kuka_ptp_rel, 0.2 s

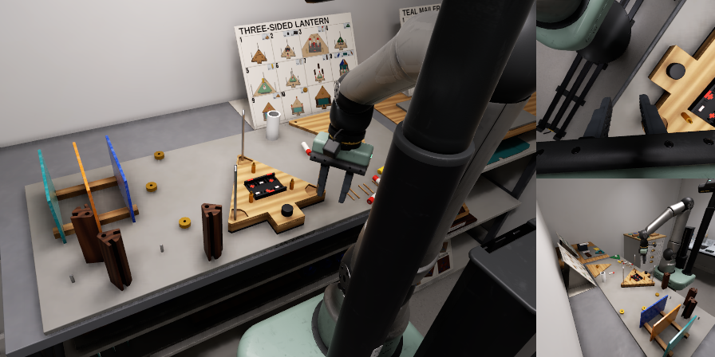R joints 18 -12 -4 141 3 57 -153, 265 -82 114, -7 9 -99, 78 62 1, 35. Torso joints 462. Base. Camera -210 366 660, 66 -40 -63, -48 -88 6

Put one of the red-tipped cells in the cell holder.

PTP_REL {A1 3.63, A2 1.17, A3 -5.08, A4 -0.68, A5 -2.33, A6 -2.22, A7 -2.41}
GRIP(28.5)
